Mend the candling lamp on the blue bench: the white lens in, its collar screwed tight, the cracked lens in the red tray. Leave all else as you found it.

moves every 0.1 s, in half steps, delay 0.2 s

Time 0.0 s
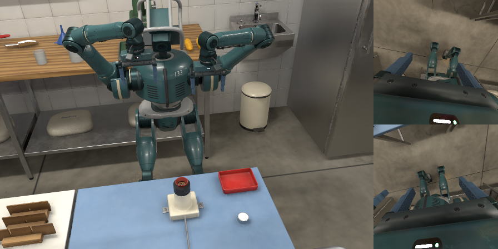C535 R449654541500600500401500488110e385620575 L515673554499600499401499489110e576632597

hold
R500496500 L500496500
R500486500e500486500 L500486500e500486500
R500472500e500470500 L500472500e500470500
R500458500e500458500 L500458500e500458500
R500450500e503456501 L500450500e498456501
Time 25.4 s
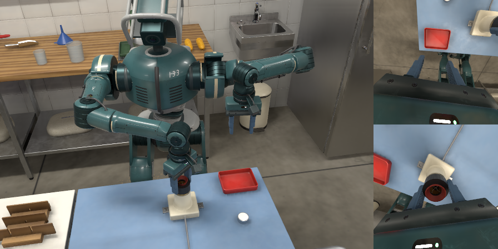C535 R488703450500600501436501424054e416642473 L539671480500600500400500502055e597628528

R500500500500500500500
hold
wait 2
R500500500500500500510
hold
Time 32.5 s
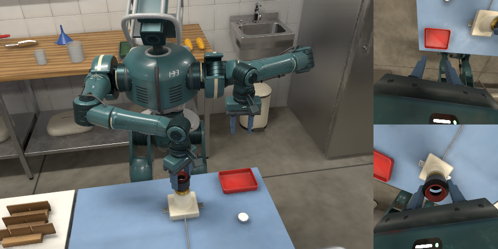C535 R488698450500600500436500423055e416640473 L539671480500600500400500502044e597628528

R432460509 L442516468
R401472515500502500500 L417522452
R380484517502504499500 L397528440e423440408
R373494516503506501500 L390530435e408448402
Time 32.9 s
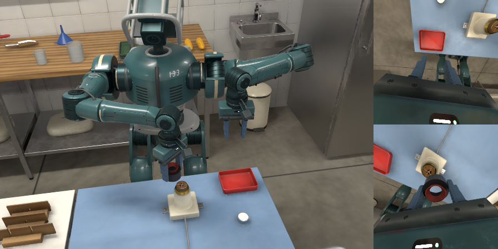C535 R479689451500600500436500423055e409635474 L531674475500600500400500502044e593623522

R371500517503506501500 L387534434e399464402
R373500518501506502500 L387536434e395482407
R381500519500506500500 L391542436e395496416
R395500516501506502500 L401546442e402510428
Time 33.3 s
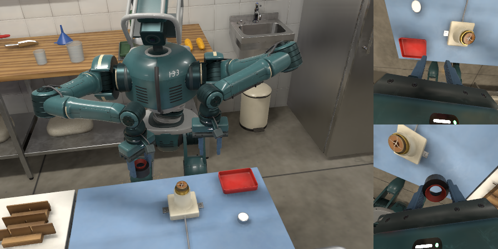C535 R449687455500600500433500426055e378635481 L505681460501600500400501502044e569612497

R422502510501506502500 L426550456e425520445
R449502507 L453548471e451522463
R479500502 L479536486e476516481
R494498501 L492522493e491510491
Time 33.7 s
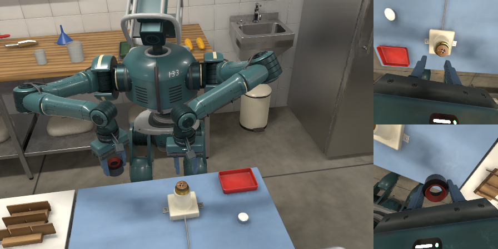C535 R432688457500600500430500429055e364636490 L489691451501600500400501502044e553615485

L499510498e498504496
L500504500
L500502500
hold
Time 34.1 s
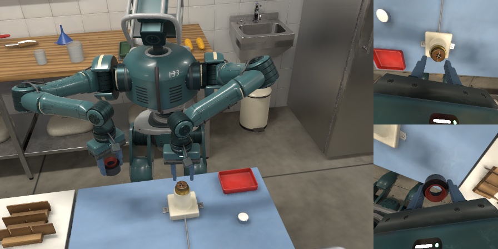C535 R431687457500600500430500429055e363636490 L488694450500600500400500502044e552617483

hold
L500500500
L500502500
L495508496
L491518491
L491526491
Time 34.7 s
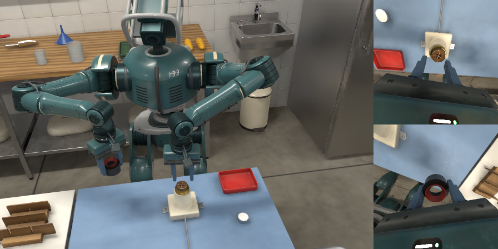C535 R431687457500600500430500429055e363636490 L488695450500600500400500502044e552617483

L494528494
L499524498
L500518500
hold
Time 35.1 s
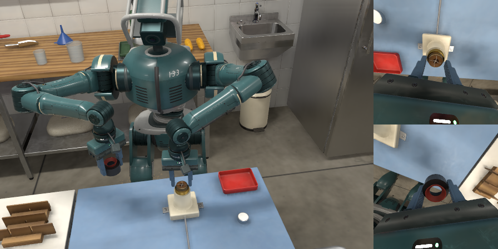C535 R431687457500600500430500429055e363636490 L487700448500600500400500502044e550619481

hold
hold
L500500500500500500486
hold
hold
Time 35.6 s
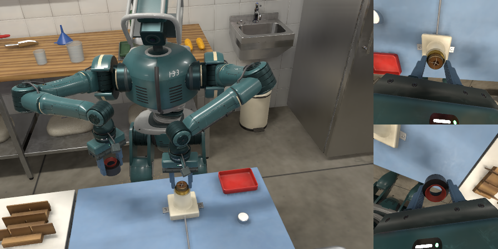C535 R431687457500600500430500429055e363636490 L487701448500600500400500502044e550620481

hold
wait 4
L500494500
L500486500
L503474501
